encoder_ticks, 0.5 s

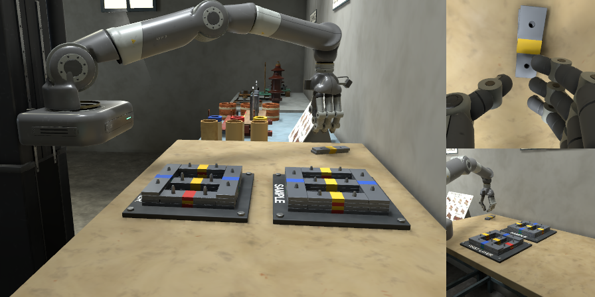R joints -30 66 -6 36 -22 93 68, 734 356 92, -1 0 -100, 35 -94 -1, 21, tips 0 -23 176, 30 21 178, 0 21 178, -30 21 178. Torso joints 771. Base. Camera 575 -979 334, -12 96 -24, 99 13 -1
1711,2802,1979,2463,1802,3102,2819,21,0,-23,176,30,21,178,0,21,178,-30,21,178,771,0,0,2048

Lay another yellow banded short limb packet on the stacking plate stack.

1712,2807,1978,2455,1801,3109,2816,22,0,-23,176,30,21,178,0,21,178,-30,21,178,771,45,0,2049
